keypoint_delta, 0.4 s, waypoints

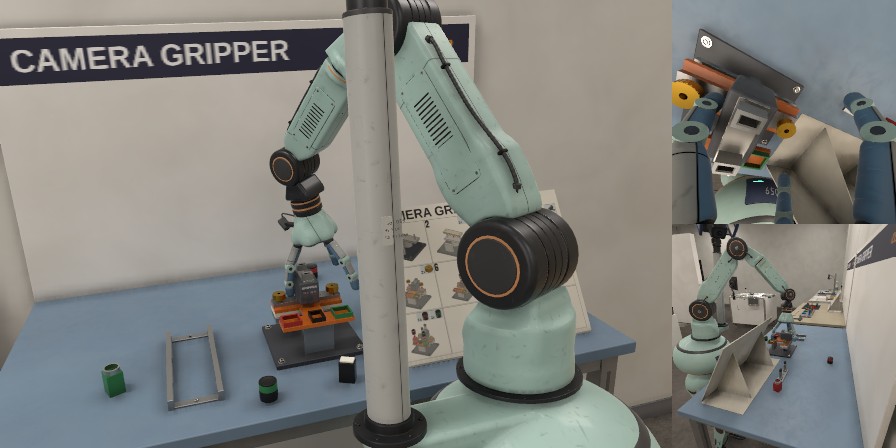R -37 454 1085, 20 98 6, 94 -21 27, 142, tips 0 -79 147, 69 40 147, -70 40 147. Base. Camera 574, -1 30 95, 100 4 0

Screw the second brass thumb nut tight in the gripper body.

R477500476501500498500499502t500499499i501500500m500500500 B500500500
